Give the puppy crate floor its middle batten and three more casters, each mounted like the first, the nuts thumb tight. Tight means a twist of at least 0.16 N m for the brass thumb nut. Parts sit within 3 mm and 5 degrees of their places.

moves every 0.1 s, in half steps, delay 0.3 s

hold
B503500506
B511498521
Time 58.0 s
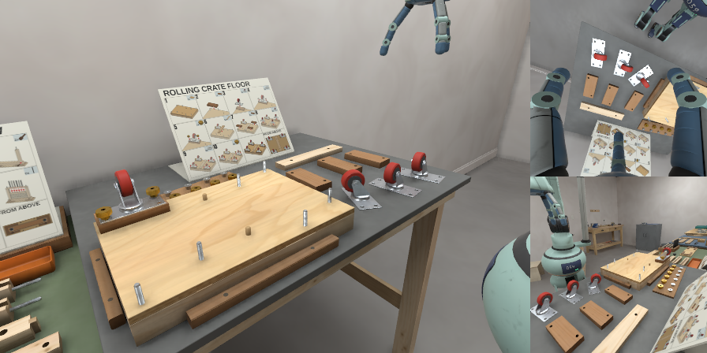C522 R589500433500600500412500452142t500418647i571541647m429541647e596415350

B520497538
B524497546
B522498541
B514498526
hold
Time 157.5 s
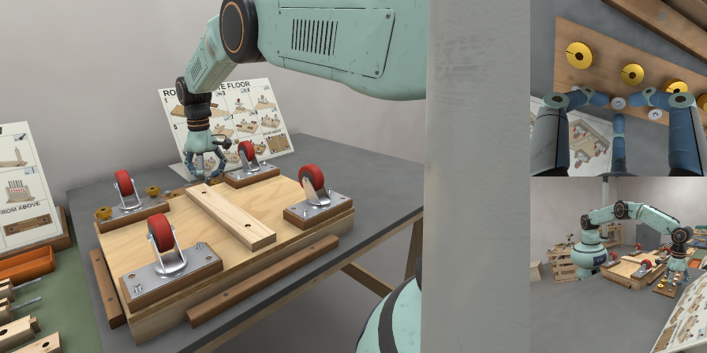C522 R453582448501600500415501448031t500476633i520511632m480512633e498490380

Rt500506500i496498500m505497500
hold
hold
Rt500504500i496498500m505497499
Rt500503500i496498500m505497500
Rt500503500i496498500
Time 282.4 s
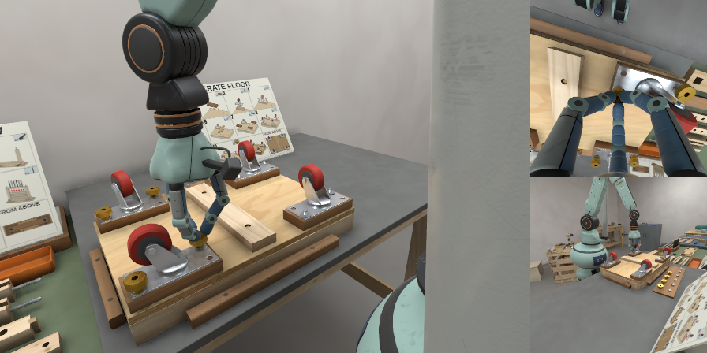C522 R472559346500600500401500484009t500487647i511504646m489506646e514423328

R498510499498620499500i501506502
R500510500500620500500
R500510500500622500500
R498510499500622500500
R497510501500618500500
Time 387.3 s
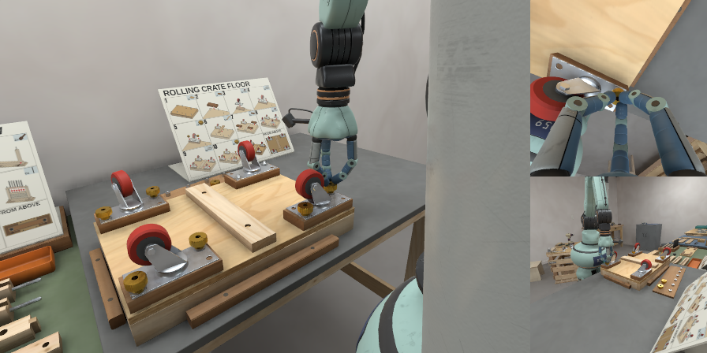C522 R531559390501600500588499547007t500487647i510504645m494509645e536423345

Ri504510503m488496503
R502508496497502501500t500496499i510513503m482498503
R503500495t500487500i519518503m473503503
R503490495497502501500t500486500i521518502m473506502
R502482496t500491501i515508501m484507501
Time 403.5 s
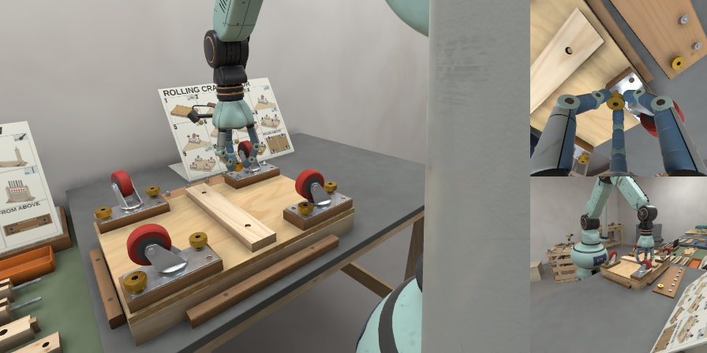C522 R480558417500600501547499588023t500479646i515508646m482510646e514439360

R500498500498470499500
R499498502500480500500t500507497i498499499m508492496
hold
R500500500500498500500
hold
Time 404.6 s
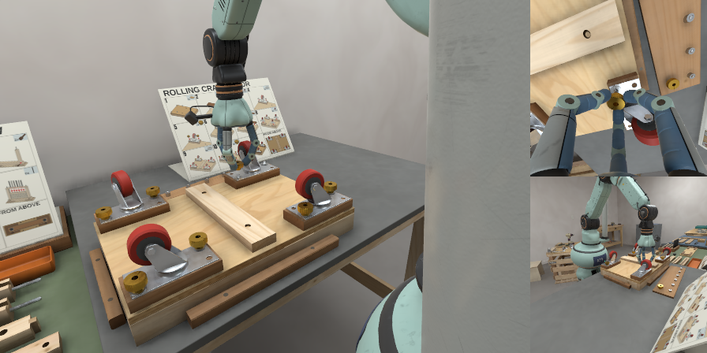C522 R480558417500600500519500598023t500479646i514508646m482510646e514440360

R500512500
R500510500500508500500
R502506501500524500500
R502504501500542500500t500508497i497499499m507492496
R502504501500558500500t500509496i495498498m508490495
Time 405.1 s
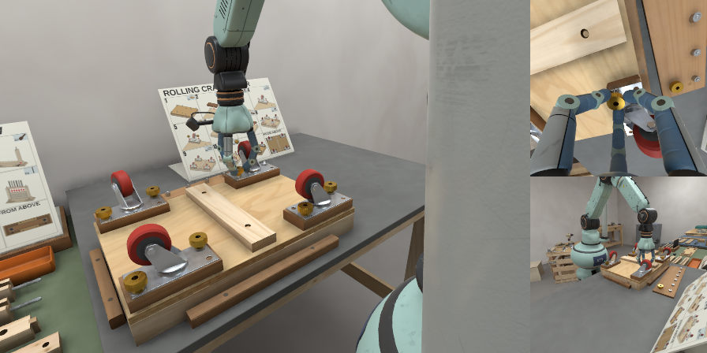C522 R480561417500600500519500598023t500478646i514508646m482510646e513441361

R502504501500560500500t500510496
R502504501500552500500
R502502501500538500500
R500496500500518500500m507489496
R500494500
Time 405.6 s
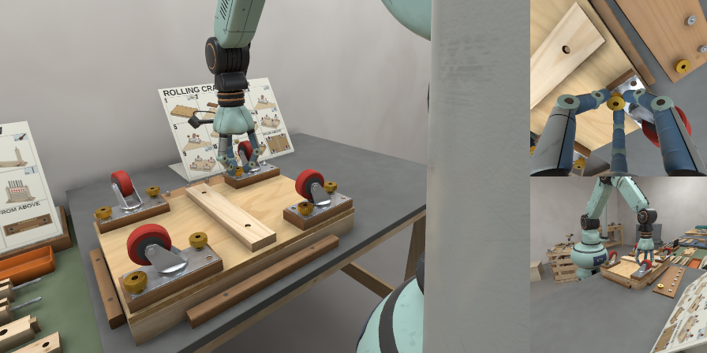C522 R480561417500600500560500580022t500478646i514508646m483510645e514441361

Rt500509497i497499499m506491496
R500496500t499510496m508490495
Ri496498499
Rt499511495m509489494
R500498500t500506498i498499499m504494497
R500500500t500500501i500500499m500500501
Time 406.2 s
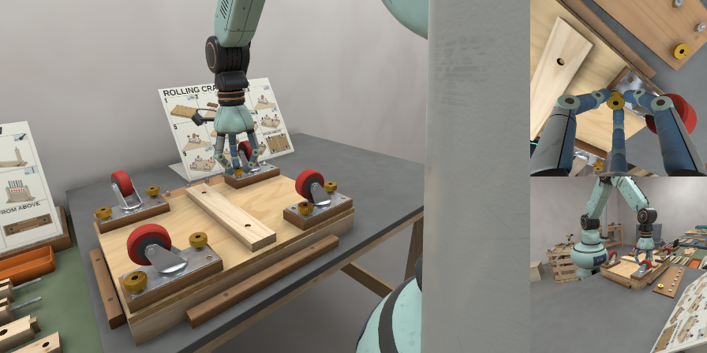C522 R480561417500600500569500572025t500477647i515508646m482511647e514441361

Rt500498500i502501500m498501500
Rt500497500i503502500m497501500
R501496498t500498499
R501488498
R500480500t500501500i504502500m499501500
R500476500i504502500
R500482500
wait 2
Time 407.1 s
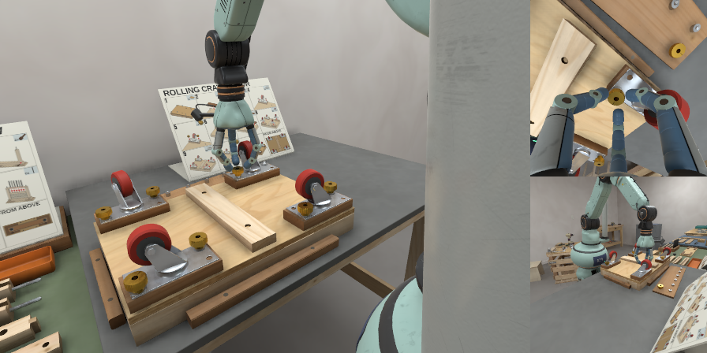C522 R480557417500600500569500572030t500475647i518510646m480511646e514440360

hold
R500498496t500511500i490495500m510494500
R501496494t500503499i497498499m503498499
Rt500504500i497498500m503498500
R501500498500494500500t500505500i496497500m504498500
R500500500500454500500t500504501i497498501m503498501
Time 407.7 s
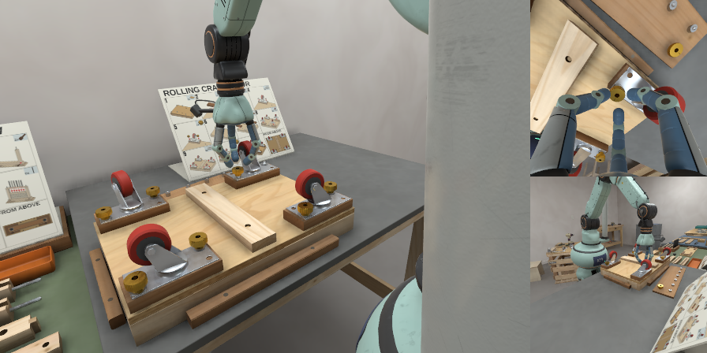C522 R481555416500600500569500572020t500482647i516509647m484509646e515438359

R498500499500412500500t500505500i496498500m504498500
R500500500500392500500t500502499i497499499m502499499
R500500500500388500500t500506498i493496497m506496497
R500500500500390500500t500502499i498499499m502499499
R500500500500390500500t500504498i495497497m505497497
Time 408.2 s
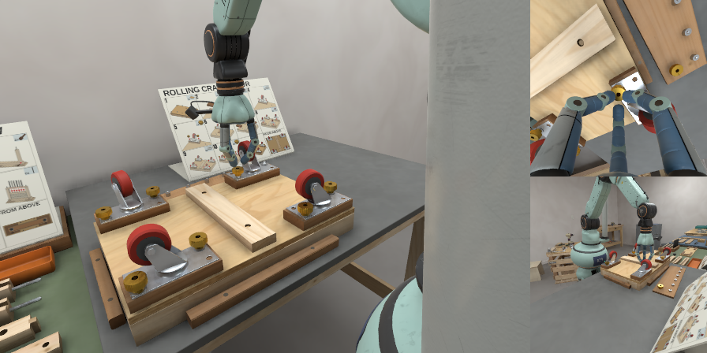C522 R481555416500600500521500598012t500486647i513507647m487507646e515438358

R500500500500390500500t500498501i502501502m499501502
R500500500500390500500i502501502
R500500500500390500500
R500500500500390500500
R500500500500390500500
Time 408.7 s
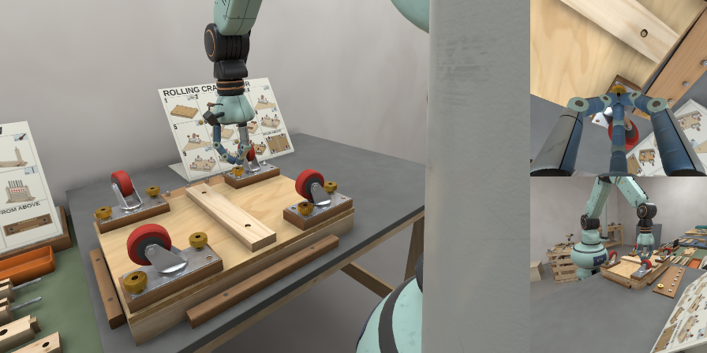C522 R481555416500600500425500566007t500489646i510506646m490506646e515438358

R500500500500390500500
R500500500500388500500
R500500500500390500500
R500500500500392500500
R500500500502388501500
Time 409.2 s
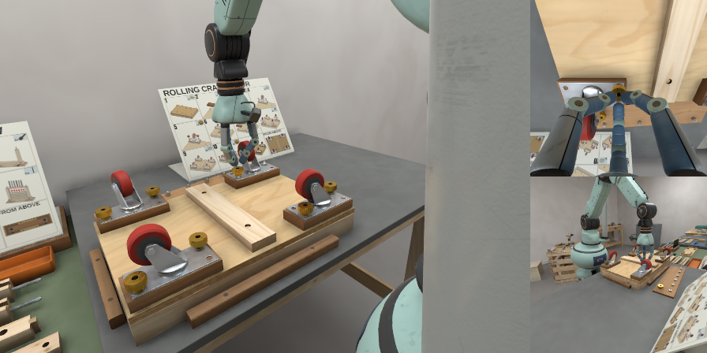C522 R481555416500600500406500467009t500488646i511506647m489506647e515438359

R500500500502390501500
R500500500500390500500
R500506500500390500500
R500510500500398500500
R500516500502436501500
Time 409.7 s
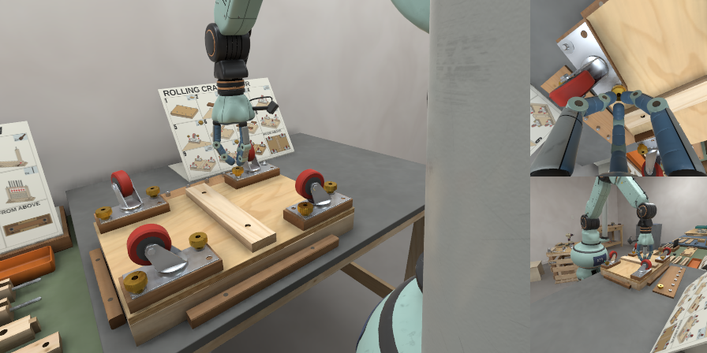C522 R481555416500600500481500402009t500488646i511506647m489506647e515438359

R500518500502486501500
R500512500500546500500
R500510500498594499500
R500510500498616499500m499500500
R500510500500618500500
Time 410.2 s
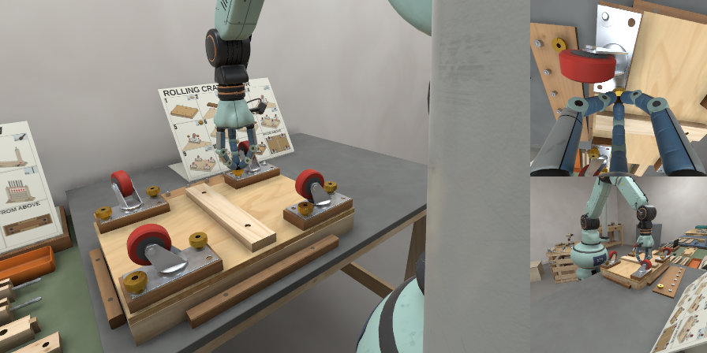C522 R481558416499600500515500401008t500488646i511506646m490506646e515439360

R500510500500620500500i500501500
R500510500498620499500t500499501
R500510500498620499500i501502501
R500510500498620499500t500498501m498499501
R500510500500620500500
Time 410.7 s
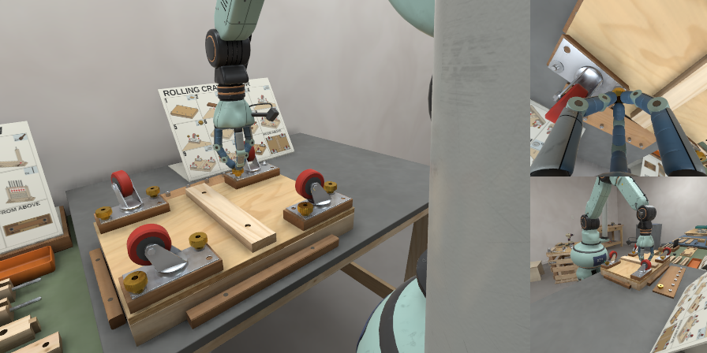C522 R481558416500600500419500442008t500488646i511506646m490507646e515439359

R500510500500622500500
R500510500499620502500
R500510500499618502500
R500510500498620499500t500497501
R499510502498618499500m497499501
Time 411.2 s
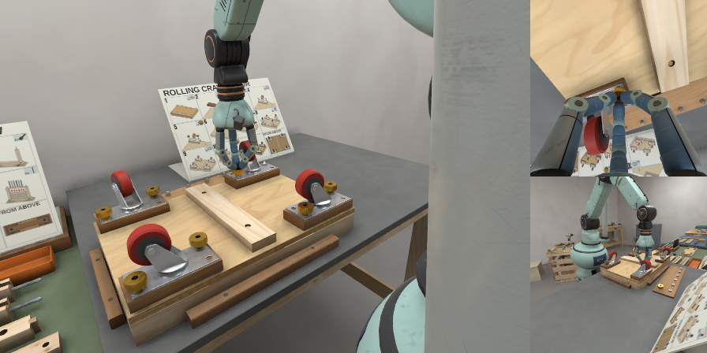C522 R481558416500600500407500537008t500488646i511506646m490507646e515439359

R500510500500620500500t500497502i500503502
R500510500499622502500
R500510500499620502500m497500502
R500510500500620500500i502503502
R500510500498620499500
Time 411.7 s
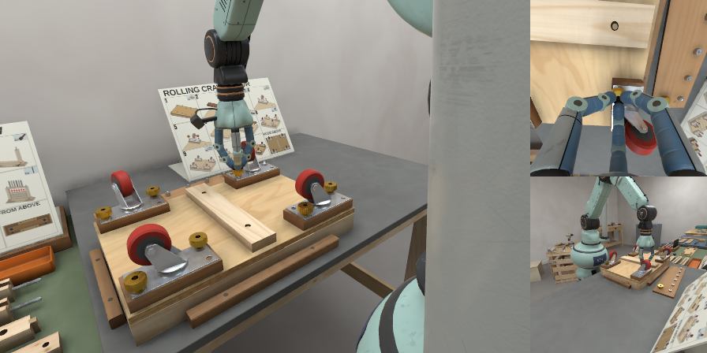C522 R480558416500600500494500600008t500488646i510506646m489506646e514439360

R500510500498620499500i502504501
R500510500500620500500
R500510500500622500500i503504501m497501501
R500510500498622499500
R500510500498618499500t500497501
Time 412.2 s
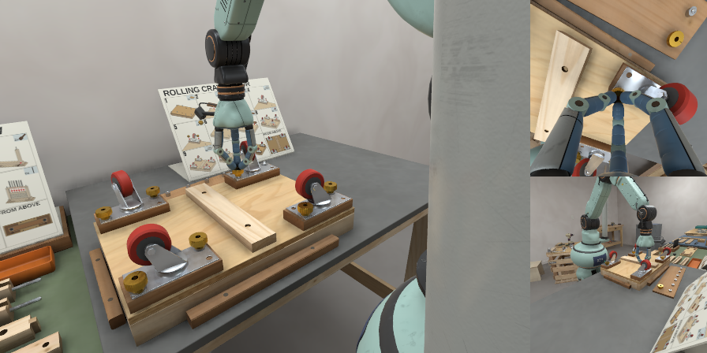C522 R480558416500600500592500540008t500488647i510506647m489506647e515439360

R500510500500620500500
R500510500500614500500
R500510500498572499500
Ri503502502
hold
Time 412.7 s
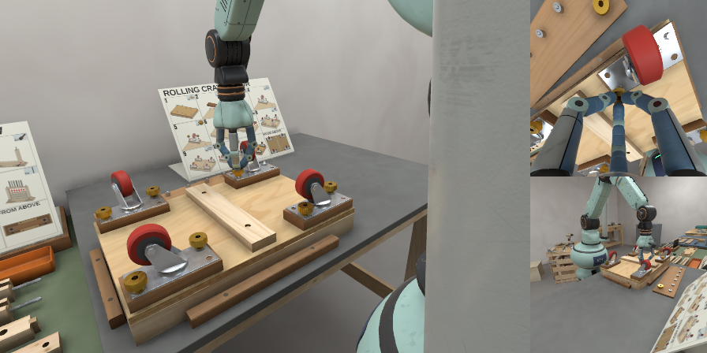C522 R480558416499600500583501444009t500488646i511507646m489506646e515439360

R500510500500502500500t500496502
hold
R500508500i503501502m496501502
R500502500
R500494500501494498500
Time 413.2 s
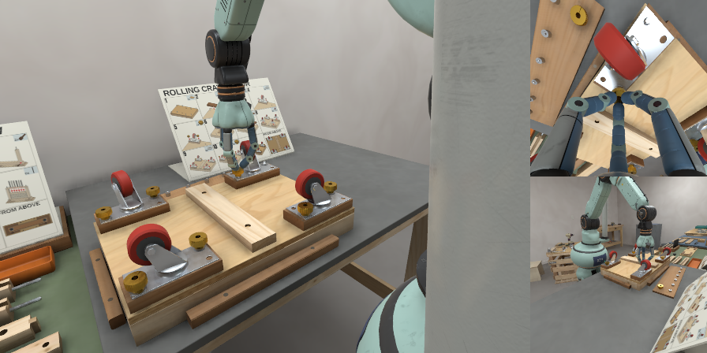C522 R480558416499600500570501428009t500488646i511507646m489506646e515439360

R499490502501452498500t500499500i503501502
R500490500500406500500t500502499i500499500m501500500
R500494500500388500500t500503499i498499499m503500499
R502498501500384500500t500502499
R500500500500382500500
R500500500500382500500m501499499
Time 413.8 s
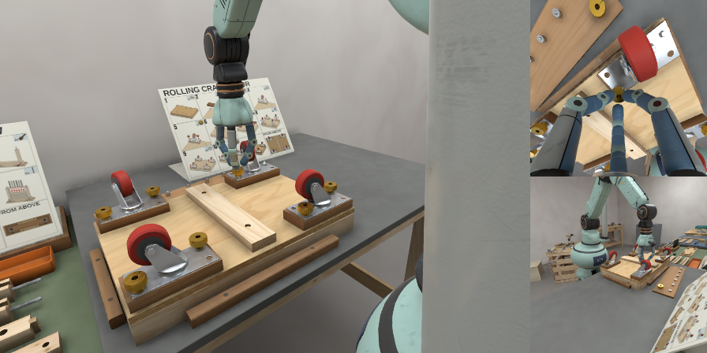C522 R480556416500600500595500468014t500485647i513507648m486507648e515438359

R500500500500382500500
R500500500500384500500
R500500500500382500500
R500500500500384500500
R500500500500382500500
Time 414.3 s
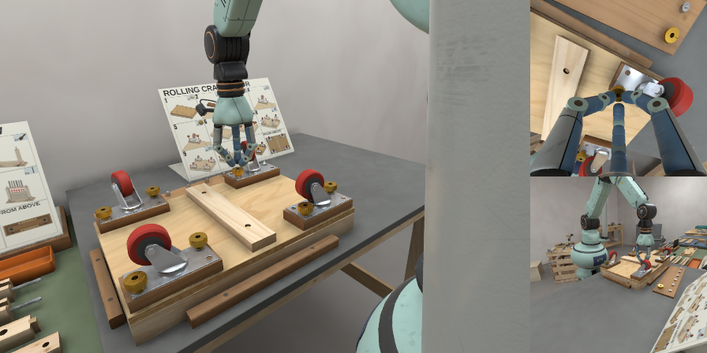C522 R481556416500600500570500572010t500487647i511507647m489506647e515438359

R500500500500382500500
R500500500500382500500
R500502500501384498500
R500502500501382498500
R500500500500382500500
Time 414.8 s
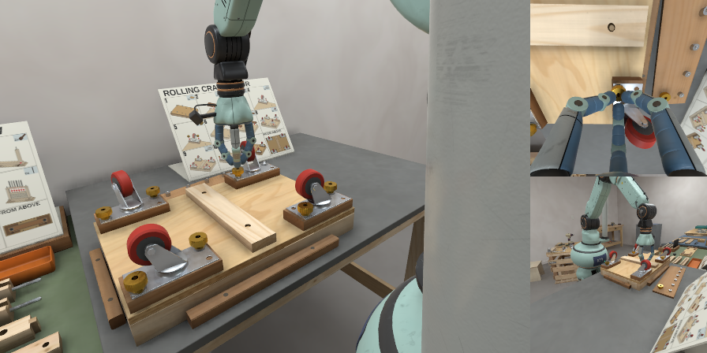C522 R480556416500600500466500594010t500487647i511507647m489506646e515438359

R500500500500382500500
R500500500500382500500
R500500500500382500500
R500500500501382498500
R500500500501384498500
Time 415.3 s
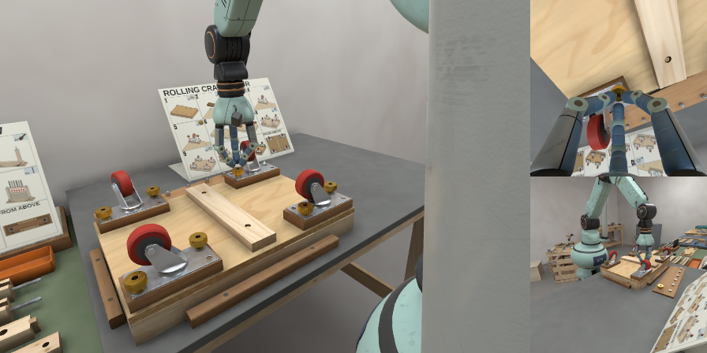C522 R481556416500600500401500510010t500487647i511507647m489506646e515438359

R500500500500384500500
R500500500500382500500
R500500500500384500500
R500504500500384500500
R500508500500392500500
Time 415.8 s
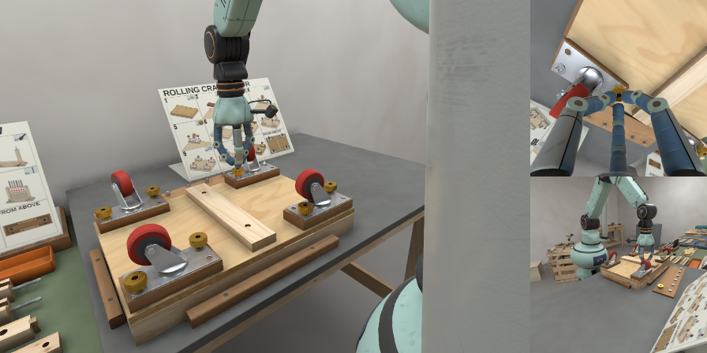C522 R480556416500600500439500421010t500487647i511507647m489506646e515438359

R500514500500432500500
R500516500500484500500
R500510500500546500500
R500508500500594500500
R500508500500614500500i500501500
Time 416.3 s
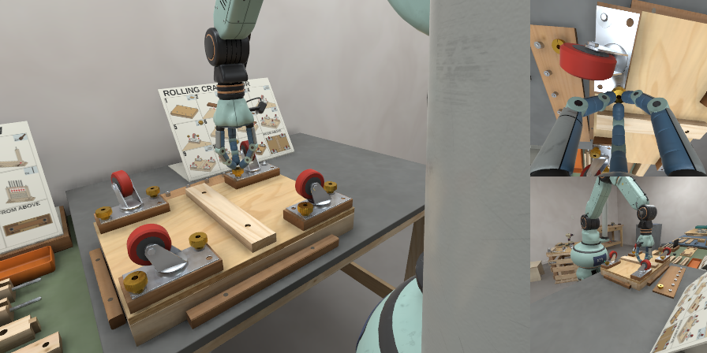C522 R480558416500600500529500404010t500487647i511507647m489506646e515439360

R500508500500618500500
R499508502500620500500
R499508502500622500500i500502501m498499501
R499508502500620500500m498499501
R499508502500620500500i499502501
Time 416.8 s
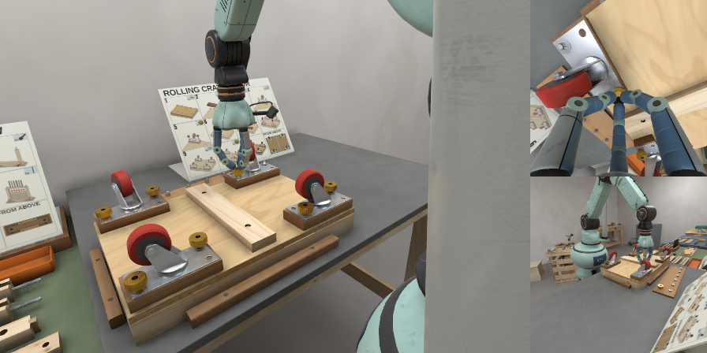C522 R481558416500600500443500418009t500487647i511505646m490507646e515439360

R499508502500618500500i499503501m497499501
R499508502500620500500m497499502
R501508503500620500500i499504502m496500502
R502508501500622500500
R502508501500620500500i499505502
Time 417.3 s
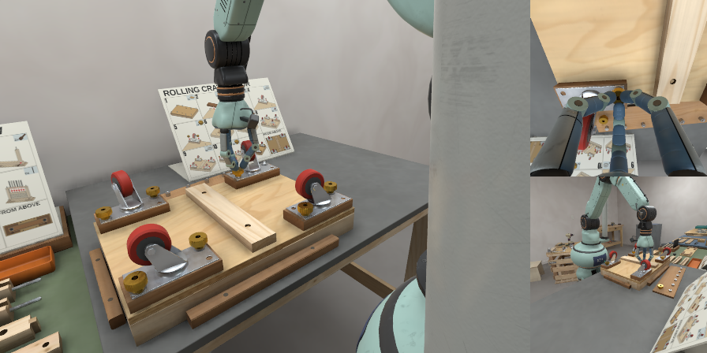C522 R480558416500600500401500515008t500487647i511505646m490506646e514439360

R502508501500620500500
R501508503500620500500m496500502
R502508501497618501500i500506502
R502508501497620501500m495501502
R502510501500620500500
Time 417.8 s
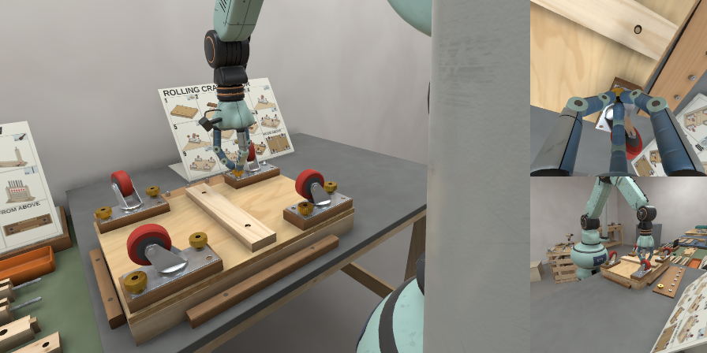C522 R480558416500600501471499596008t500487647i511505646m490506646e514439359

R502510501500620500500i501507502
R503508499498620499500
R503510499498620499500i502507502m496501502
R503510499500618500500i502508502
R501510498500620500500m496501502
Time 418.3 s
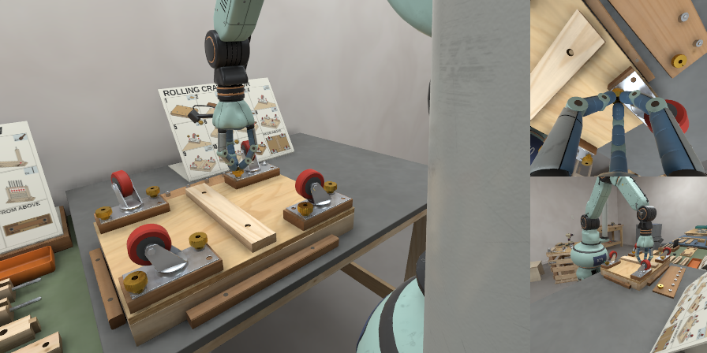C522 R480558416499600501566500575008t500487647i510505646m489506646e515439360

R501510498498620499500
R501510498497620501500i503507502
R501510498499612502500
R501510498500570500500
Ri503506502
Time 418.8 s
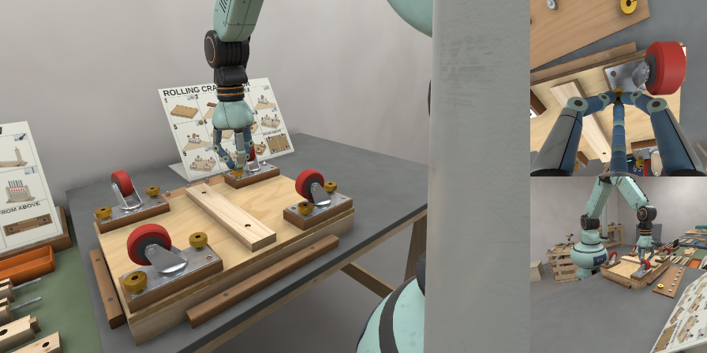C522 R480558416500600500593500463009t500487647i510507646m489507646e514439360

Ri504505502m495500502
hold
R501508498
R501502498
R501494498498494499500i504504502
R500490500500452500500
R500490500500408500500i500497500m501500500
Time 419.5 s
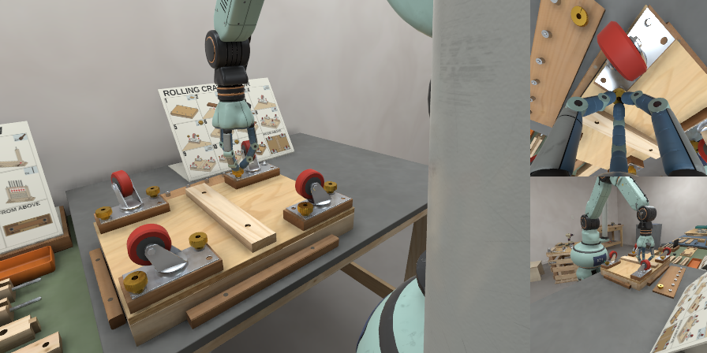C522 R480558416500600501570501429010t500487647i510508646m489507646e515439360

R500494500500388500500i498496499m503500499
R500498500500382500500i497496499m504500499
R500500500500384500500i498497499m503500499
R500500500500384500500
R500500500500382500500
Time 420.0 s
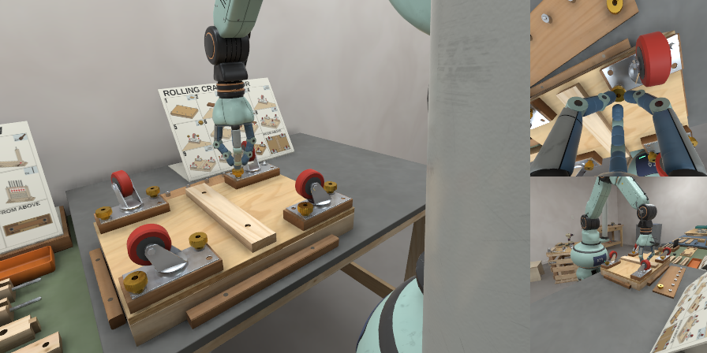C522 R480556416500600500598500480014t500487647i513509648m486507648e515438359

R500500500500382500500
R500500500500384500500
R500500500500382500500
R500502500500382500500
R500502500500382500500
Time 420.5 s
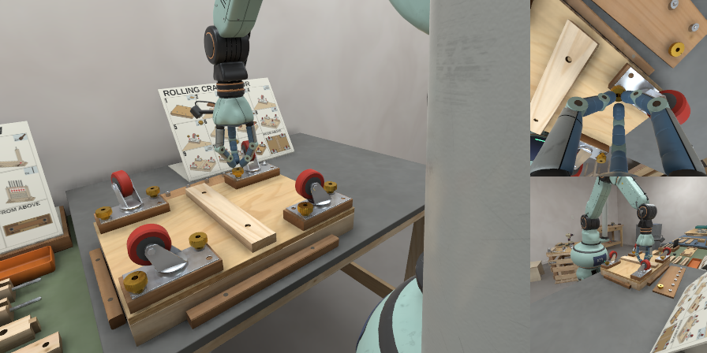C522 R480556416500600500552500585010t500487647i511506647m489507647e515438359

R500500500500382500500
R500500500500382500500
R500500500500382500500
R500500500500382500500
R500500500500382500500
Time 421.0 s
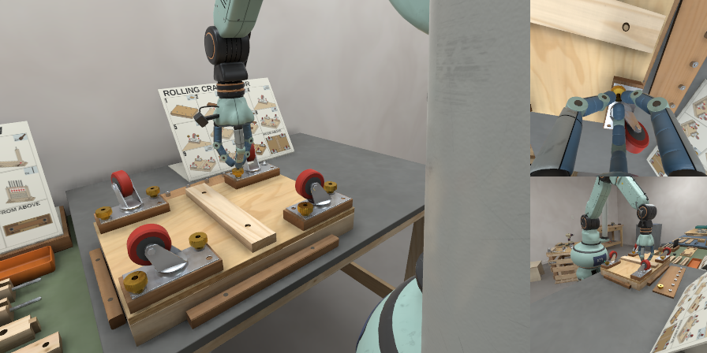C522 R480556416500600500446500584010t500487647i511506647m489507647e515438359

R500500500501382498500
R500500500501382498500
R500500500500382500500
R500500500500382500500
R500500500500382500500
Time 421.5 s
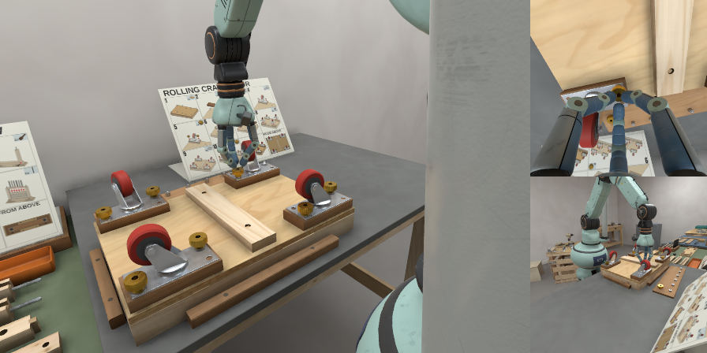C522 R480556416500600500401500488010t500487647i511506647m489507647e515438359

R500500500500382500500
R500502500500382500500
R500504500500384500500
R500508500500390500500
R500514500502432501500
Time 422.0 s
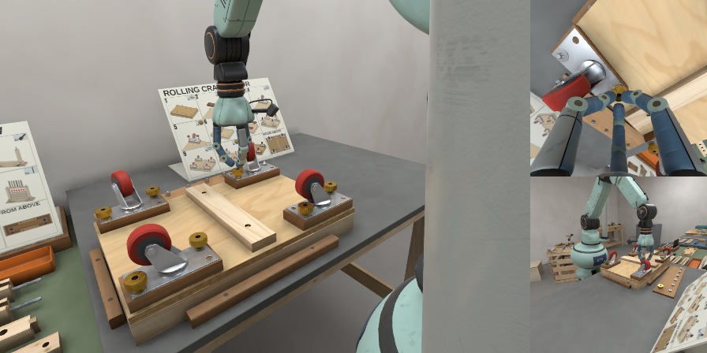C522 R480556416500600500458500409010t500487647i511506647m489507647e515438359

R500516500502486501500
R500510500500546500500
R500510500498594499500
R500510500498616499500m499499500
R500510500500620500500i499502500
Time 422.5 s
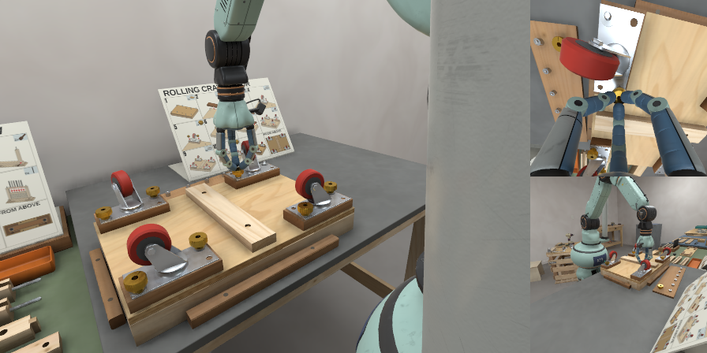C522 R480558416500600500524501403009t500487647i511505646m489507647e514439360

R500510500500620500500
R500508500500620500500i499503501
R499508502500622500500m499499501
R499508502498622499500i499504501
R499508502498620499500
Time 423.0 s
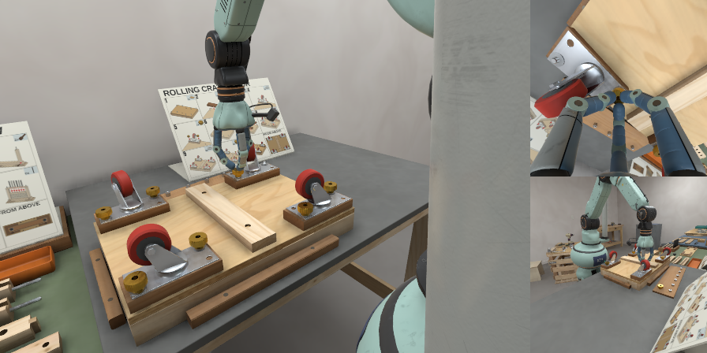C522 R480558416500600500427500432009t500487647i511505646m489507646e515439360

R500508500500618500500i499505501
R500508500500620500500m498500501
R500508500500620500500
R500508500498620499500i500505502
R500508500498620499500
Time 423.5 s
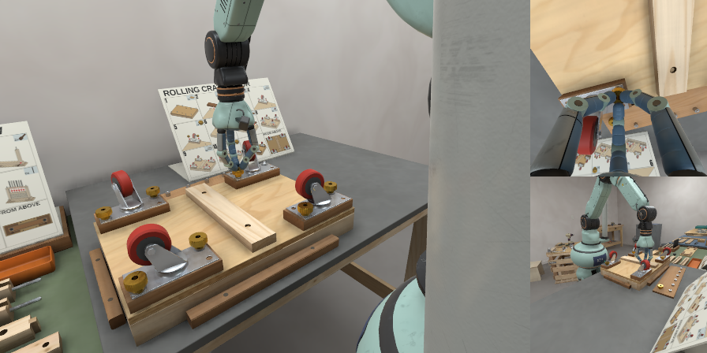C522 R480558416500600500407500537009t500487647i511505646m490506646e514439360

R502508501500620500500m498500502
R502508501500622500500t500501500m497500502
R502508501499620502500i502505502
R500510500499618502500
R500510500498620499500
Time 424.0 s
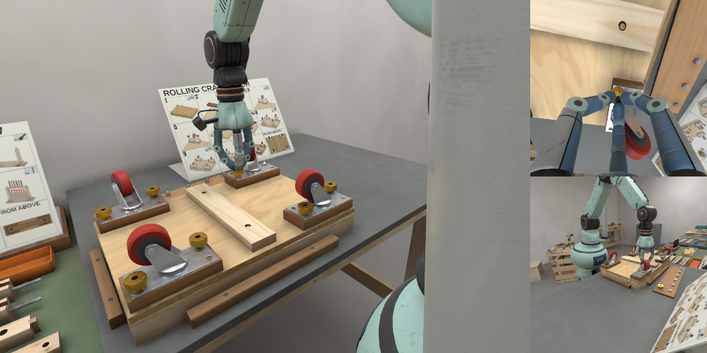C522 R480558416500600501494499600008t500487647i509506646m490506646e514439360

R500510500498620499500i503504502
R500510500500620500500t500501499
R500510500500620500500i504504502m496500502
R500510500500618500500
R500510500499620502500t500502499i505503502
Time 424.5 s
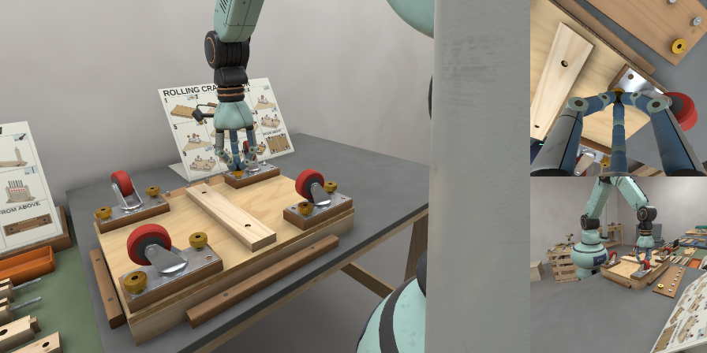C522 R481558416500600500587500549008t500487647i509507646m490506646e514439360

R500510500499622502500t500501500
R500510500500614500500i505502502
R500510500500572500500t500499501
Ri506502502
Rm495499502
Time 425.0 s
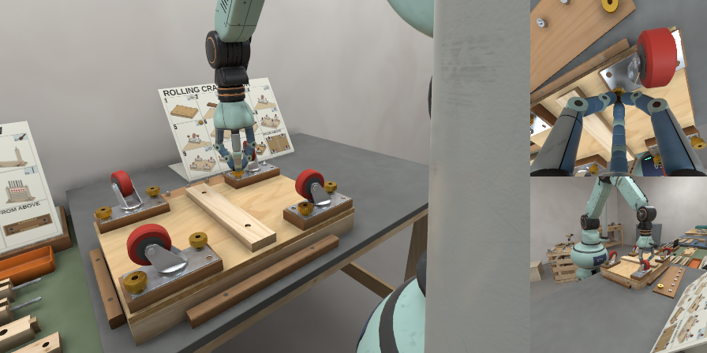C522 R481559416500600500583500444008t500488646i509507646m490507646e514439360

hold
R499508502i506501502
R499502502t500498500m494499502
R500496500500494500500
R500492500500454500500t500499500i504500502
R500490500500408500500i498499499m499501500
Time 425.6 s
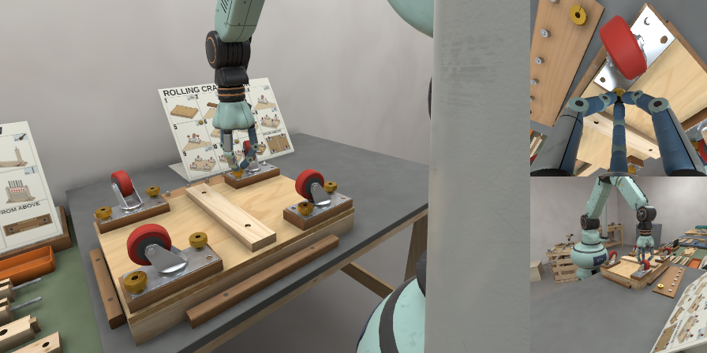C522 R481558416499600500570501429010t500488647i512508647m489506647e515439360

R500494500501386498500t500501500i496498499m503501499
R500498500501382498500m504501498
R500500500500382500500i497499499
R500500500500384500500
R502500501500382500500m501500500
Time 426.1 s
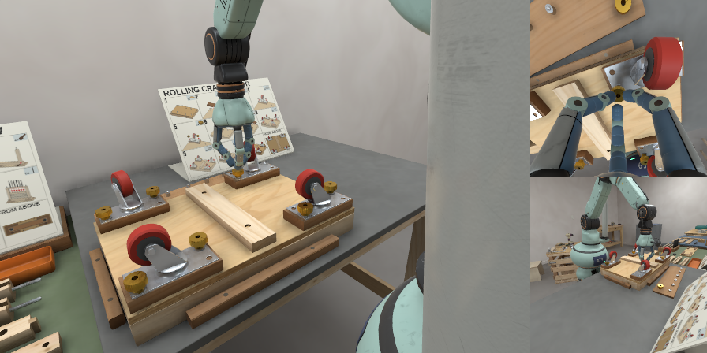C522 R481557416500600500600500501012t500487647i513507647m487507647e515439359

R500500500500382500500
R500500500500382500500
R500500500500382500500
R500500500500384500500
R500500500500382500500
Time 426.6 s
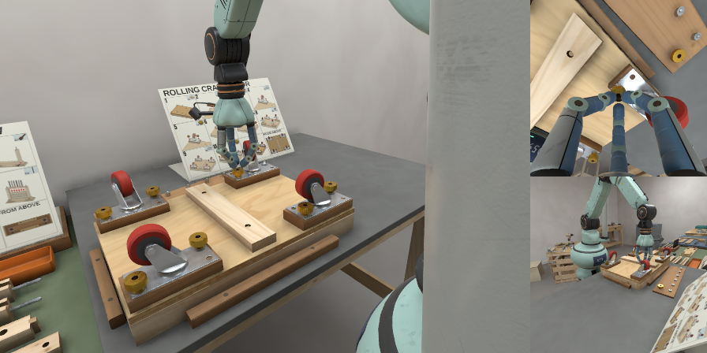C522 R481557416500600500542500591010t500487647i511507647m489507647e515438359

R500500500500382500500
R500500500500384500500
R500500500500384500500
R500500500501382498500
R500502500501380498500
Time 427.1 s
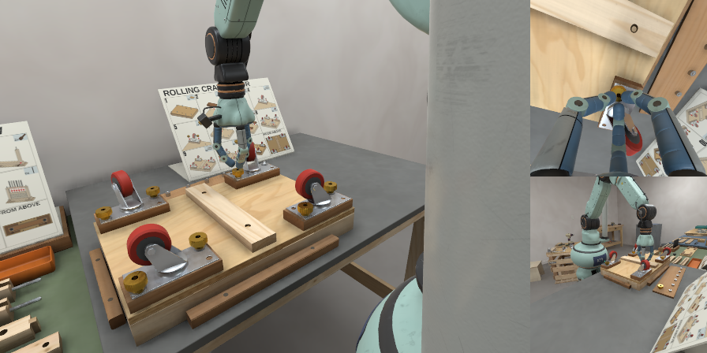C522 R481557416499600500437499578010t500487647i511507647m489507647e515438359

R500502500500382500500
R499500502500384500500
R500500500500384500500
R500500500500384500500
R500500500501382498500
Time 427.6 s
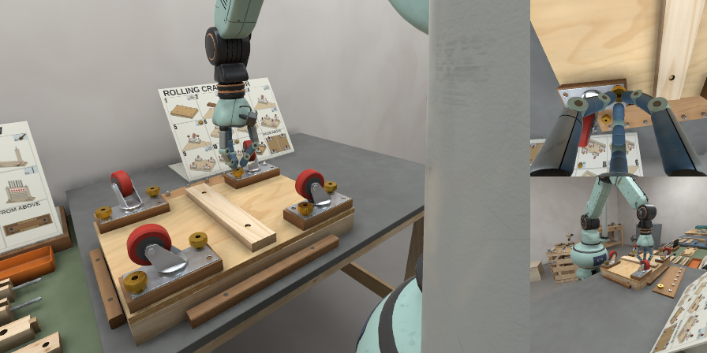C522 R481557416500600500403500477010t500487647i511507647m489507647e515439359

R500500500501382498500
R500500500500382500500
R500504500500382500500
R500508500500390500500
R500514500500432500500
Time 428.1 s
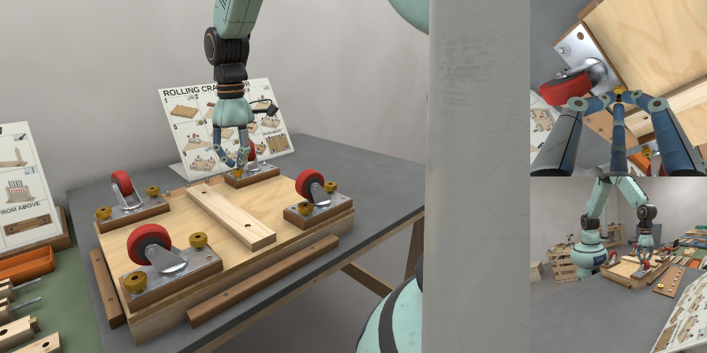C522 R481557416500600500478500402010t500487647i511507647m489507647e515439359

R500516500500484500500
R501510498500546500500
R500510500500594500500
R500510500500616500500
R500510500500620500500
